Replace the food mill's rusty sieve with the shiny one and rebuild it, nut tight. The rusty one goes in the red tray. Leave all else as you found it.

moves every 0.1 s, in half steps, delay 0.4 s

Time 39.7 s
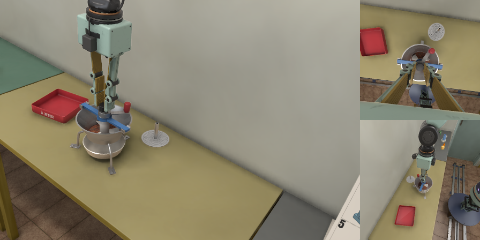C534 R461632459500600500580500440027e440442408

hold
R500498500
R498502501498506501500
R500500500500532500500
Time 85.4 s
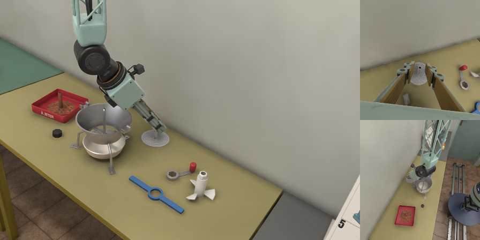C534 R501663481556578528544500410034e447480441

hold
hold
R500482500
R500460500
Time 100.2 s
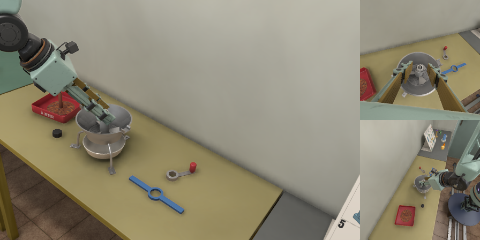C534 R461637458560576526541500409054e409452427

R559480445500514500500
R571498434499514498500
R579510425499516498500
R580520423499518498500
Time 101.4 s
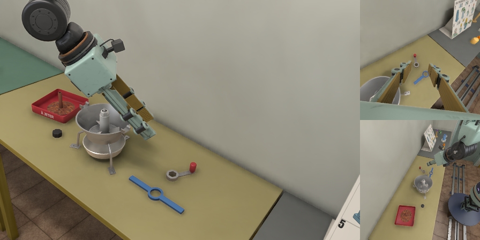C534 R496630424563577507510501401061e443448414

R507590493498512501500
R503566498500508500500
R499538498
R497516500
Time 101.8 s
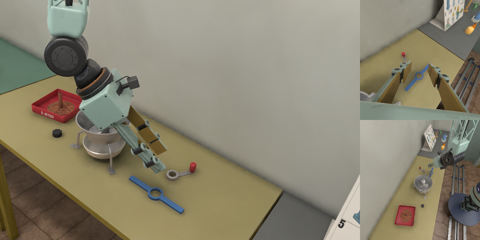C534 R504650417563577498497500400061e455470429

hold
hold
hold
R500514500
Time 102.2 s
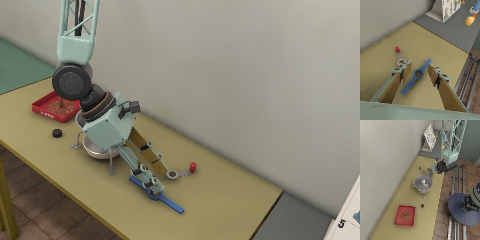C534 R504662416564577495492500400061e457480436

R498530501
R500538503498500501500
R498536501
R500530500
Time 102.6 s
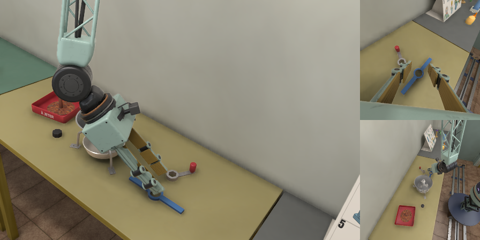C534 R504663416563577495492500400061e458481436

R500524500
R500512500
hold
hold
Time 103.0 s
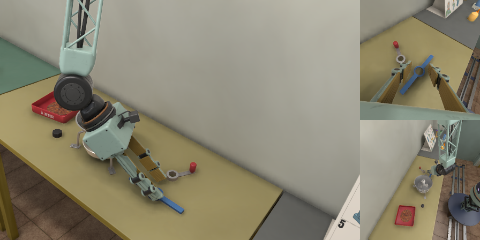C534 R504670417563577494492499400061e459489441

R500500500501500502460
R500500500500500500460
R500500500500500500460
hold
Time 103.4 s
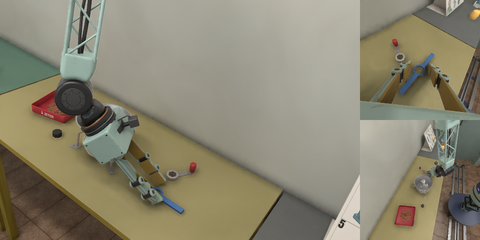C534 R504672417563577494492500400061e460490441

R500500500500500500460
R500500500500500500490
R500500500500500500490
R500500500500500500490
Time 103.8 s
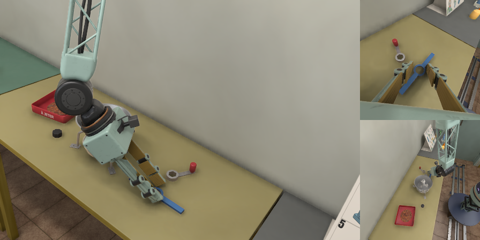C534 R504672417563578495492500400043e460490441

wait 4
R500480500
R500456500
R498424501
R496406505
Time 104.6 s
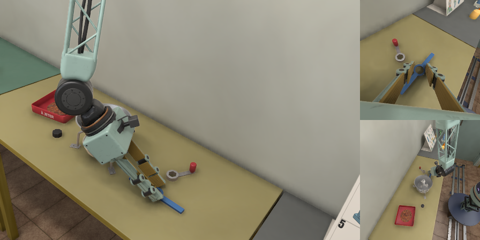C534 R504672417563578495492500400042e460490441

R490392507
R485390513
R478392524
R468396531
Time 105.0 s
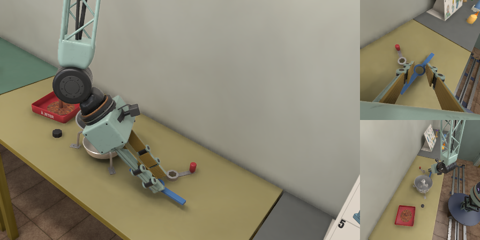C534 R504658417563578495492500400042e456475433

R457406543
R447422553
R435444567
R427462573
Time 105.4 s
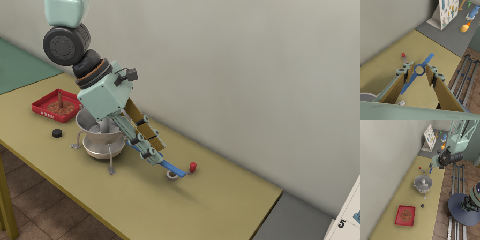C534 R499636421562578495492500400042e443452418

R421482579
R418496581
R418506581501498502500
R420512580
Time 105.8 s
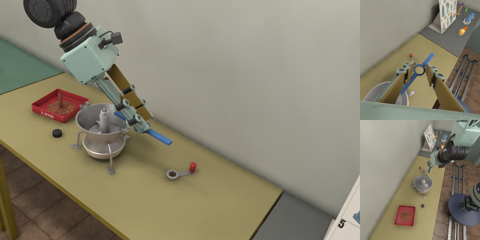C534 R486623434563577494492499400042e426442413

R430518570
R442524559
R464528536
R482528520
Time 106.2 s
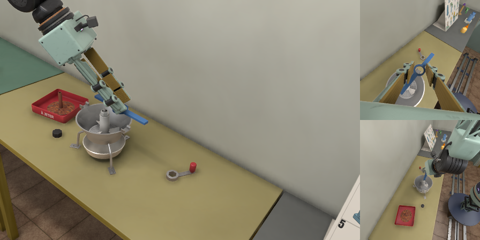C534 R469623450563577494492499400042e412445419

R496520505
hold
hold
hold
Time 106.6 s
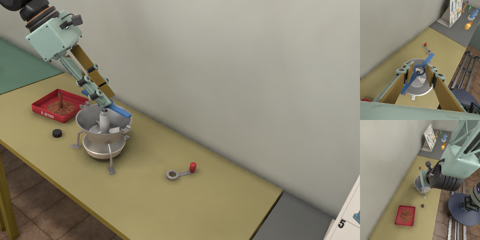C534 R461628459563577494492499400042e405451426

R500512500499500498500
R498522501
R498532501
R499532498
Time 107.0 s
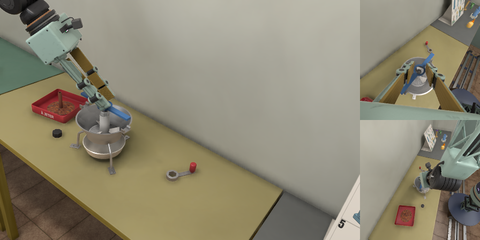C534 R461629459562578495492500400042e406451426

R500530500
R500526500
R500522500
R500518500
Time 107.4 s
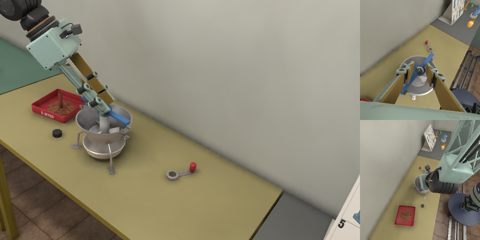C534 R460635459563577495492499400042e405456431

R500510500
hold
hold
R500508500500500500519
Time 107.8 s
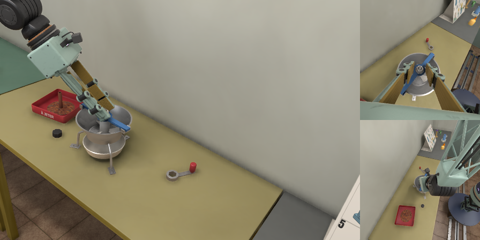C534 R461639459563577495492499400042e405460434

hold
hold
hold
hold
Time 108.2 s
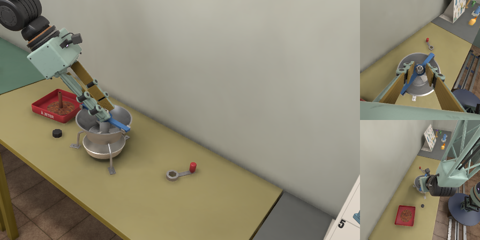C534 R460639459564577495492500400042e405460434

hold
R500490500
R500474500500498500500
R509460496500494500495
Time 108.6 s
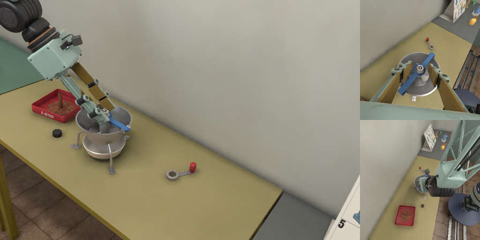C534 R460640459564577495492499400062e405461435

R525460490500492500500
R549470479500488500500
R572480470500484500500
R592492460500482500500
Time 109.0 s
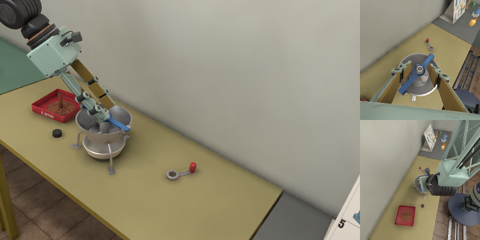C534 R461636459564577496494499400062e406456431

R602500456502482499500
R602508456500482497500
R602514456500480497500
R601526459500480497500
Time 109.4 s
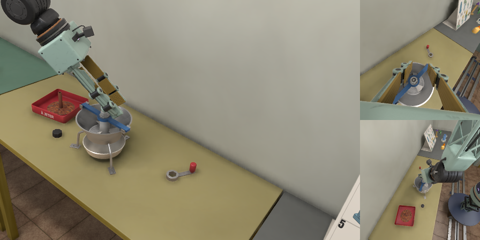C534 R475631453563577502505499400057e417451424

R600536457500478497500
R591550462500478497500
R579566465502476496500
R561580476503478498500
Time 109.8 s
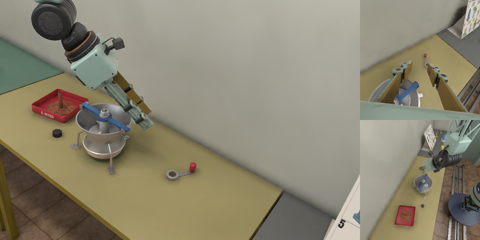C534 R496634444562577511519499402057e438452420

R542588482502480499500
R523580491502484499500
R510562497502488499500
R503538500
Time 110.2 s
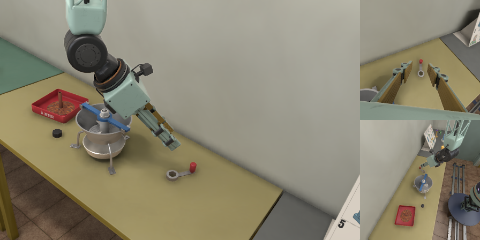C534 R512647437560577522534500406057e462464421

R500516500502498499500
hold
hold
hold
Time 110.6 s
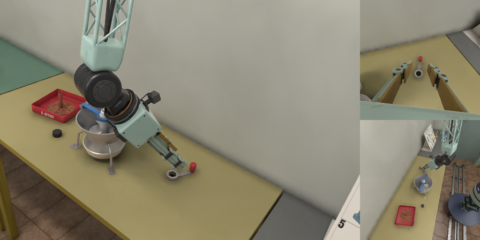C534 R516660436559576527542500409057e474478425

R500516500
R500532500
R501544502
R500544500
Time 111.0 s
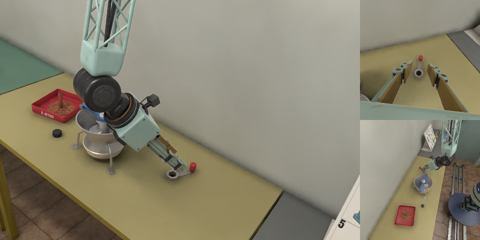C534 R515660436559576528542500409057e475479426

R500536500
R499528498
R499514498500502500500
hold
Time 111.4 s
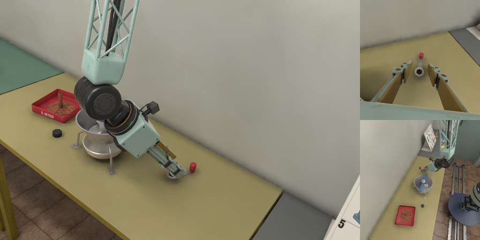C534 R515668436559576528542500409057e477487430

hold
R500498500500500500460
R501500502500500500460
R500500500500500500460
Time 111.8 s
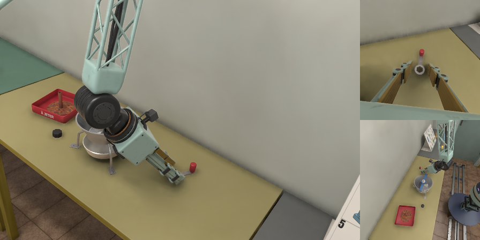C534 R515672436559576527542500409057e478492432

R500500500500500500460
R500500500500500500490
R500500500500500500490
R502500499500500500490
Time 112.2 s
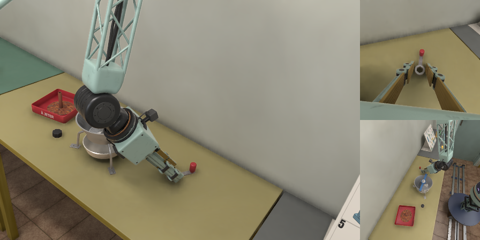C534 R515672436559576527542500409036e478492432

hold
R500500500
hold
hold
hold
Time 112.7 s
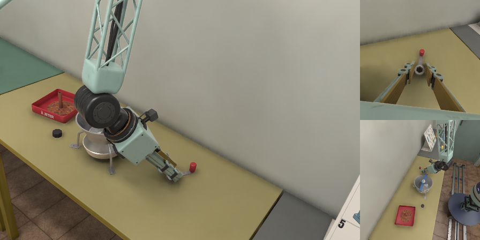C534 R515672436559576527542500409035e478491432

hold
R500482500
R500460500
R496432501
R492414503
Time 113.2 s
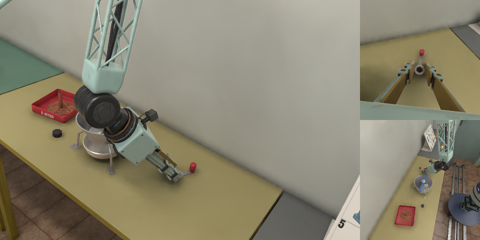C534 R515672436559576527542500409035e478492432

R483402507
R474398512
R463402517
R451408521
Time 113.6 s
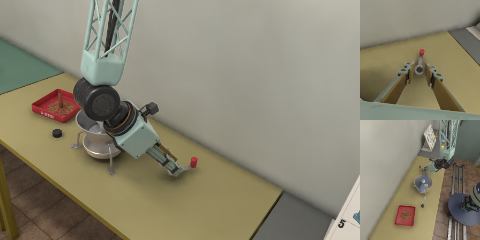C534 R515662436559576527542500409035e473478426

R438420527499498498500
R426432531
R414444535
R409458538
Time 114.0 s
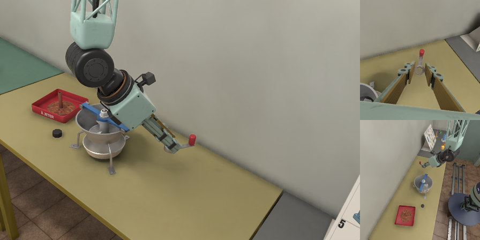C534 R509641438559576527542500409035e458457416

R406472541
R404482542
R402490541
R403498540
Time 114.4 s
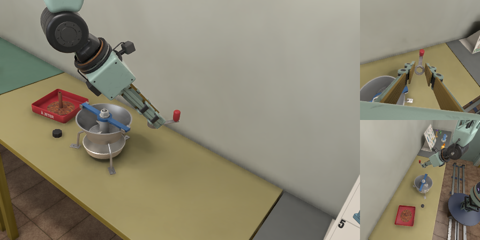C534 R493628445559576527542500409035e437445413

R417508535
R434514528
R460520519
R480522510
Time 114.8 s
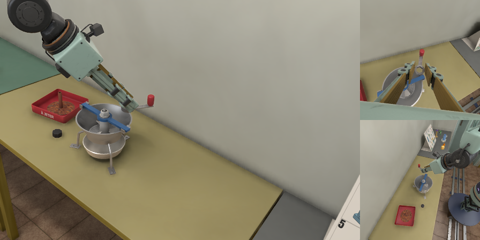C534 R473624453560575527542499409035e417443416

R495516504
hold
hold
hold
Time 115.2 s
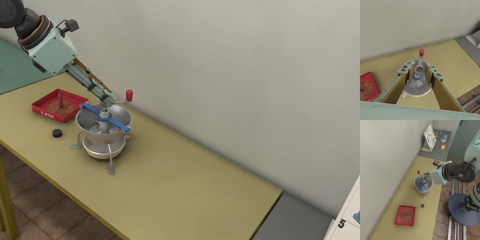C534 R461627458560575527542499409035e409447421

R502508499502498499500
R502516499
R500520500503498498500
R500518500
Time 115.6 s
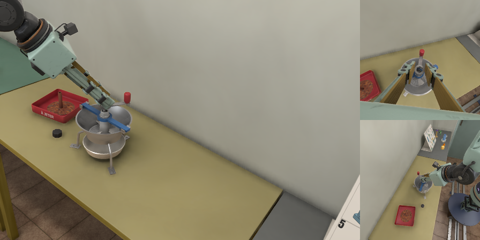C534 R460629458559576527543500410035e409447421

R500518500
R500520500
R499520498
R500520500
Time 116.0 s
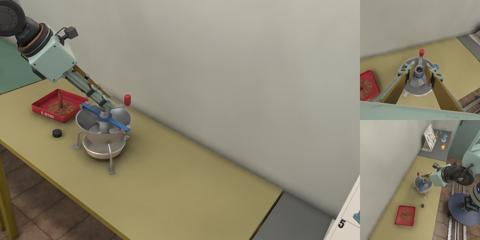C534 R460631458559575529544500410035e410451425

R500512500
R504502502
hold
hold
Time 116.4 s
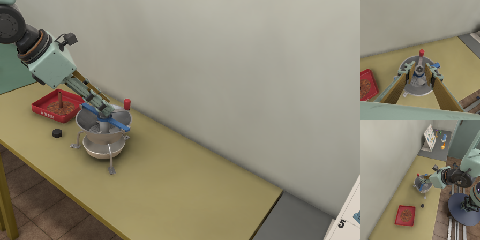C534 R461636458560575529544500410036e410453428

hold
R503500500
hold
hold
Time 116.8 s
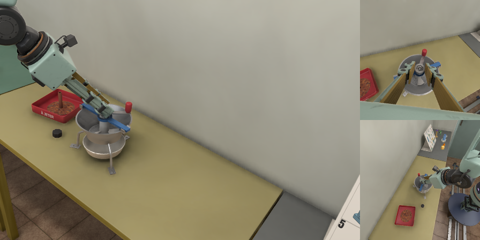C534 R460635458559575529544500410036e410454429

R503500500502500496500
R503502500504500495500
R503506500505500494500
R503508500504502495500
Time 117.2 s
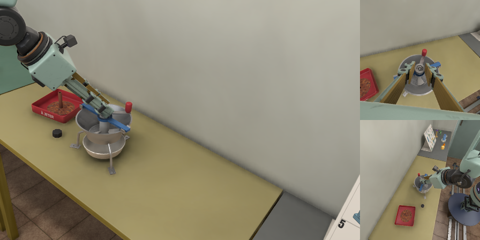C534 R460636458559575529544501410036e410454429

R503508500502502496500
R503508500502502496500
R506506501500500497500
R506504501500500497500
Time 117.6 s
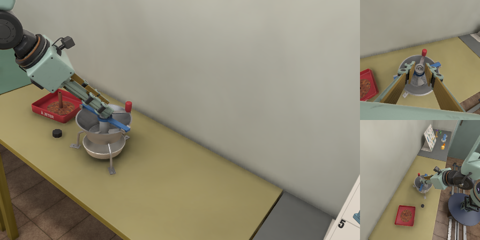C534 R460636458561573532544502410036e408457432

hold
hold
R506500501
R506498501500500500520
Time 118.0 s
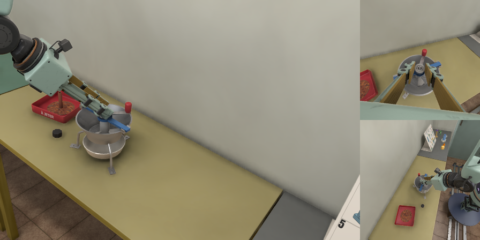C534 R460637458563571532544502410036e407459433

hold
hold
hold
hold
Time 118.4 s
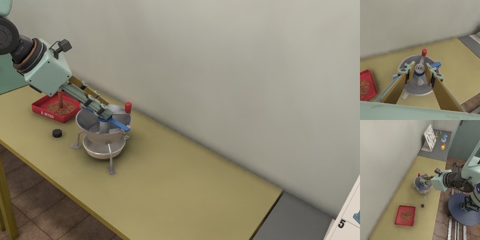C534 R460637458563571532544502410036e407459433

hold
hold
hold
R500480500
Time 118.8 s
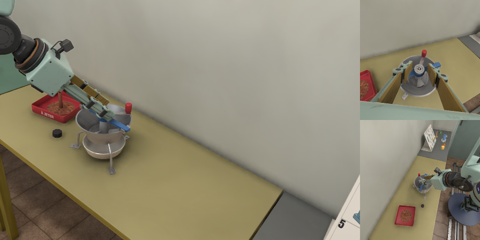C534 R461637458563571532544502410056e408459433

R498462501
R490454503498496504500
R477462509494492512490
R452468520488488518500
R426474531485484523500
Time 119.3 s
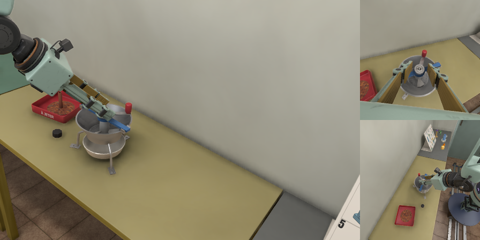C534 R460634458563571532544502410056e407455430

R405486539483480527500
R399498541482480530500
R405510539482480530500
R417524535481480528500
